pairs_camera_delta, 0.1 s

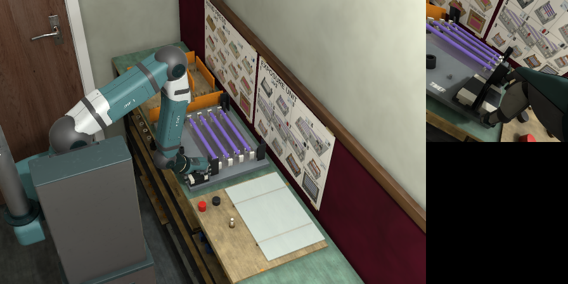R -54 125 1851, 2 58 81, 93 -32 21, 50, tips 15 3 124, 16 90 126, 6 45 63. Base. Camera 2225, 0 -73 -68

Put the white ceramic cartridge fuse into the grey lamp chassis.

position x=+1 y=-1 z=-1 rotation rx=-0.1 ry=+0.1 rz=+0.0 grip=-1 thumb thumb_x=+0 thumb_y=+0 thumb_z=+0 index index_x=+0 index_y=+0 index_z=+0 middle middle_x=+0 middle_y=-2 middle_z=+7 | base forward=+0 left=+0 turn_left=+0.0
